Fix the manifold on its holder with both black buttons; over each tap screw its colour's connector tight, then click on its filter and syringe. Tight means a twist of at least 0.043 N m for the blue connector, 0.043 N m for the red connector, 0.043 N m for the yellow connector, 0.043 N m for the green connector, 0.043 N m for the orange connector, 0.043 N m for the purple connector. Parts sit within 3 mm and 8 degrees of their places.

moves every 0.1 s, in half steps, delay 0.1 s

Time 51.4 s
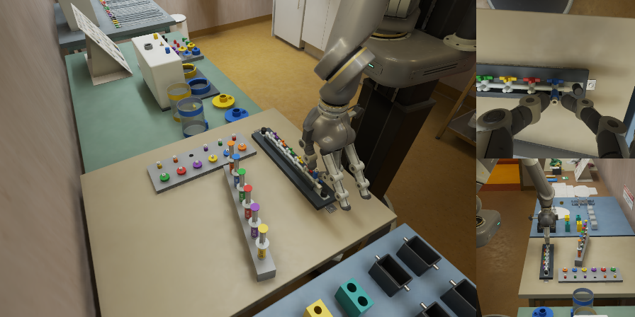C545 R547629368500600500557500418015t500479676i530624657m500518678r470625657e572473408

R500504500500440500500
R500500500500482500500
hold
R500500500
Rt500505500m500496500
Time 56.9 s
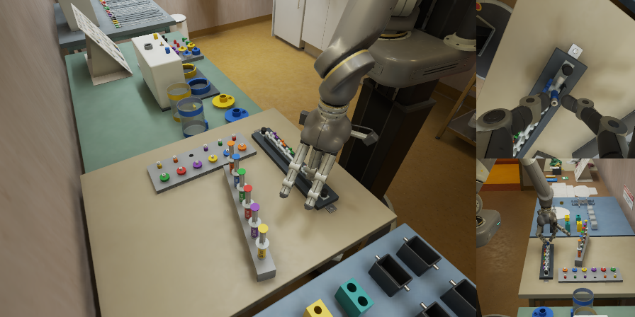C545 R547629368500600500463500407015t500480676i530623659m500518678r470625657e580474402

R502498501500392500500
R500500500500392500500
R500500500500392500500
R500502500501394498500e467500517
R501506503501392498500
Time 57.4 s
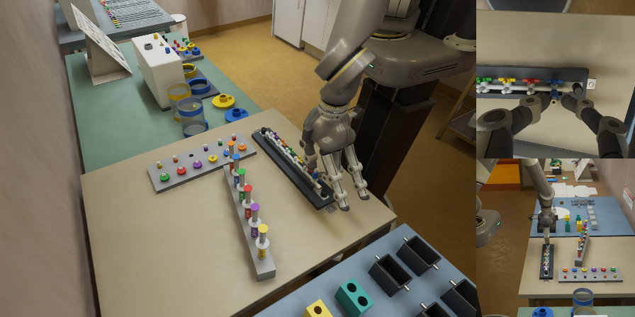C545 R547629368500600500555500416015t500480676i530623659m500518678r470625657e573473407

R499508502500414500500
R500504500498458499500
hold
R500498500
hold
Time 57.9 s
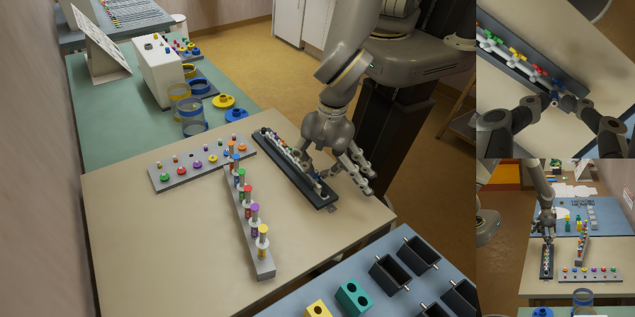C545 R547630368501600500589499454015t500480676i530623659m500518678r470625657e567474410

Rt500505500i500502498m500496501
R500500500500502500500
R500500500500504500500t500506500m500496500
R500500500500504500500t500500499m500494500
R500500500500512500500t500506497i500501499m500490496r500499501
